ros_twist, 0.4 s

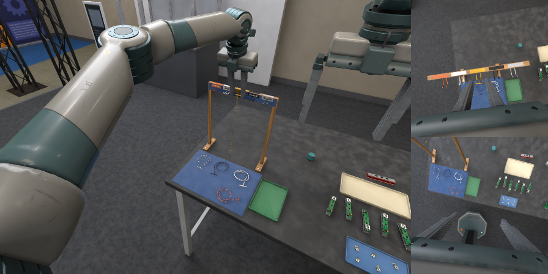R 570 -57 481, 0 0 -100, 0 -100 0, 128. L 847 247 361, 25 -2 -97, -9 -100 0, 34. Camera 135 38 727, 70 34 -63, 44 -90 0

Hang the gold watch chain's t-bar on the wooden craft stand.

right_twist: {linear: {x: 0.000, y: 0.000, z: 0.000}, angular: {x: 0.00, y: 0.00, z: 0.00}}
right_gripper: {position: 0.128}
left_twist: {linear: {x: 0.023, y: -0.001, z: -0.017}, angular: {x: 0.00, y: 0.00, z: 0.00}}
left_gripper: {position: 0.031}
